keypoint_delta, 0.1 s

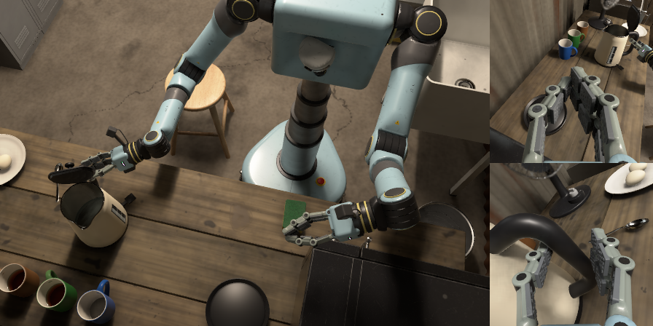R -476 1161 544, -93 19 -32, -20 48 85, 46. L 94 879 264, -92 36 -13, -15 -3 99, 0. Camera 2104, 0 90 44, 100 0 0

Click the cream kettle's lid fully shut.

R500487499499500503501498494 L500498499
